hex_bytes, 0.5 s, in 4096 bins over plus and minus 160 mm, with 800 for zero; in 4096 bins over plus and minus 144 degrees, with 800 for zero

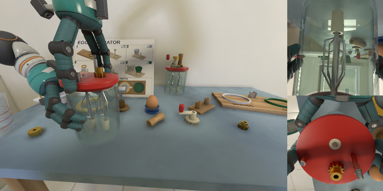R -112 43 217, -3 100 -1, 6 2 100, 105, tips 0 -61 146, 12 61 147, -12 61 147. L -117 120 218, 82 55 -17, 20 1 98, 98, tips 0 61 145, 12 -55 147, -12 -55 147. Base. Head -6 22. Camera 197, 0 38 93, 100 0 0

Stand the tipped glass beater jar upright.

81B7FF83B8017F67FA48380080080080080080080080080081F7F78197FF7ED80D570800800800800800800800800800800800800800800
